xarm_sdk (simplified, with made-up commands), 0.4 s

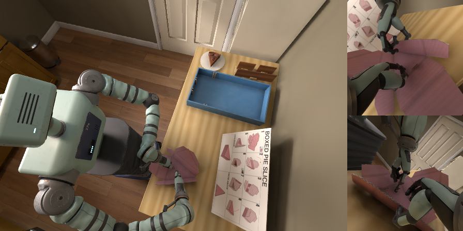R 465 -136 40, -14 21 -97, -10 97 22, 21, tips 14 15 91, 14 60 91, 5 37 62. L 388 -62 15, -13 2 -99, -97 20 13, 0, tips 27 -66 79, 24 -93 102, 4 -34 54. Base. Camera 505 -107 971, -10 33 -94, 99 11 -6
right.set_servo_cartesian([464.7, -136.5, 39.8, 167.0, -6.7, -172.6])
right.set_gripper_position(222)
right.move_thumb(14.4, 14.9, 90.7)
right.move_index(13.8, 60.4, 91.3)
right.move_middle(5.1, 36.8, 62.0)
left.set_servo_cartesian([387.6, -61.5, 15.4, 172.3, -0.6, -101.4])
left.set_gripper_position(0)
left.move_thumb(27.5, -65.6, 79.4)
left.move_index(24.4, -93.5, 101.8)
left.move_middle(4.3, -33.7, 53.8)
base.move(0.0, 0.0, 0.0)

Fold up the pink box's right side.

right.set_servo_cartesian([477.5, -108.3, 37.1, 171.5, -6.9, -172.6])
right.set_gripper_position(26)
right.move_thumb(14.3, 28.8, 86.6)
right.move_index(15.1, 49.5, 87.0)
right.move_middle(5.1, 36.8, 59.0)
left.set_servo_cartesian([385.7, -59.1, 7.3, 169.9, 0.0, -101.2])
left.move_thumb(27.8, -65.5, 80.0)
left.move_index(20.4, -77.5, 105.8)
left.move_middle(4.2, -33.6, 54.5)
base.move(0.0, 0.1, 0.0)
